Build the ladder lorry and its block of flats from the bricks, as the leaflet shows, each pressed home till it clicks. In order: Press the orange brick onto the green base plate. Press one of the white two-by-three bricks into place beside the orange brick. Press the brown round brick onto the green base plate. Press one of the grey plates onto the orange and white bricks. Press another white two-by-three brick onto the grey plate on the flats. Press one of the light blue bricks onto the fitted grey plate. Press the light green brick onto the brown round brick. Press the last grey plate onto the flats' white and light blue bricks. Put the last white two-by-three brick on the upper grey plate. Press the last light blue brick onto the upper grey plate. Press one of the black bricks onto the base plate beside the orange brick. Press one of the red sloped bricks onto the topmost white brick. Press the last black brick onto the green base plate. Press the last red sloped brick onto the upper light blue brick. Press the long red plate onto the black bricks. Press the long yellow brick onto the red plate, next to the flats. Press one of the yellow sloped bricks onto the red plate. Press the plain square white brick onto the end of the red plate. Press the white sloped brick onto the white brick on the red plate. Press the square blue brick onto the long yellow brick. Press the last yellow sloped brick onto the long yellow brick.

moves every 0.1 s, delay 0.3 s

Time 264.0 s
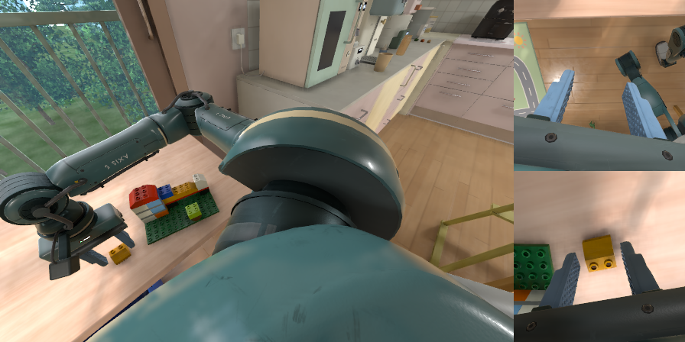C544 R419605287500600500429500430046e466546346 L401556214500600500586500551055e416508141 E429545

hold
R500500500500499500460
R500500500500499500460
R500500500500500500460
R500500500500500500464
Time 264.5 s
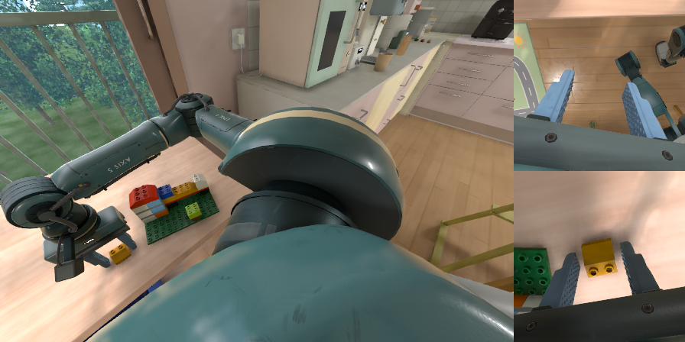C544 R419606287500600500429500429045e466547346 L401556214500600500586500551055e416508141 E429545

hold
hold
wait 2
R500491500
R500480500
R500468500
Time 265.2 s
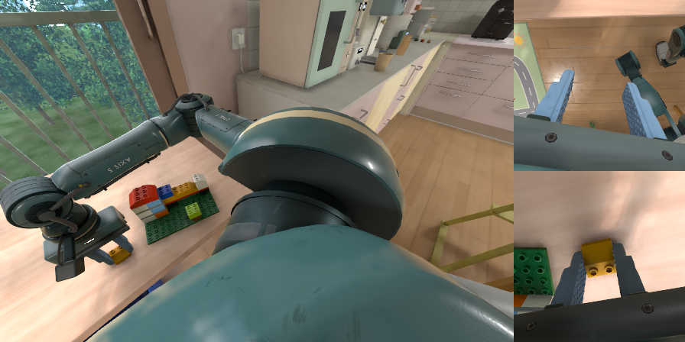C544 R419606287500600500429500429030e466548346 L401556214500600500586500551055e416508141 E429545

R501460502500499500500
R505455509500493500500
R511455517500484500500
R517464527500475499500
R521474534500469499500
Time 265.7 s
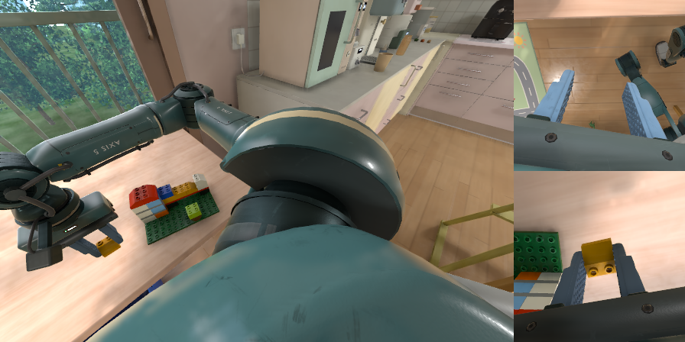C544 R420592288500600500430500428030e466542346 L401556214500600500586500551055e416508142 E429545

R523483537499467499500
R523488537499467500500
R523492537500466500500e541496517
R523496537500466500500
R524501536500466500500
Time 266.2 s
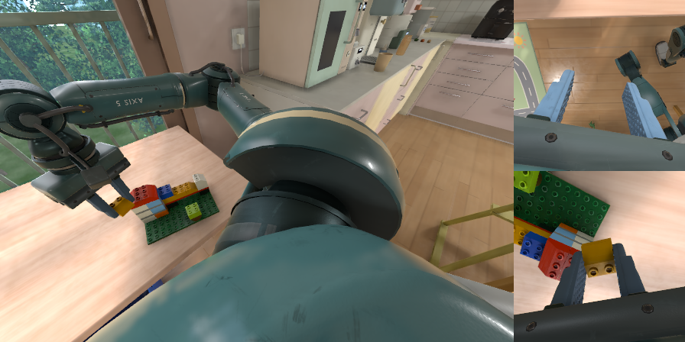C544 R431577305500600499478499402030e484536357 L401556214500600500586500551055e416508141 E429545

R523506536500466500500
R521516533500470500500
R517524527500475500500
R511526517500483500500
R506524509500491500500
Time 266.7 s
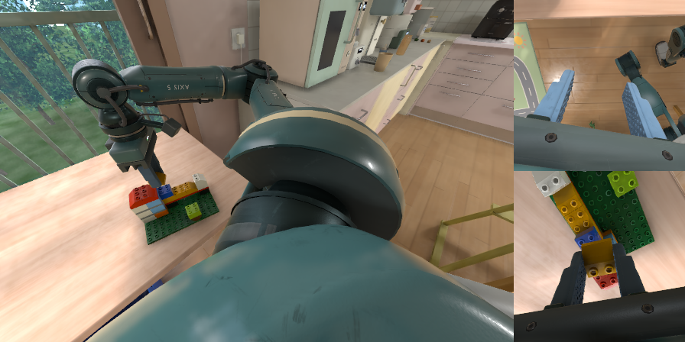C544 R442578324500600500536500407030e506537363 L401556214500600500586500551055e416508141 E429545

R502518503
R500512501501499500500
R500507500
R500505500
R500503500
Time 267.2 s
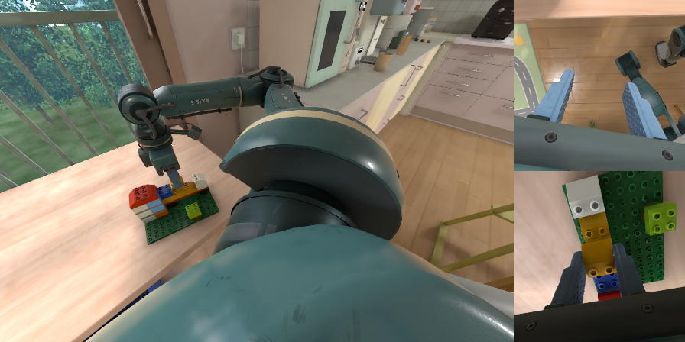C544 R446589329500600500551500414030e512540363 L401556214500600500586500551055e416508141 E429545

R500502500
R500502500
hold
hold
hold
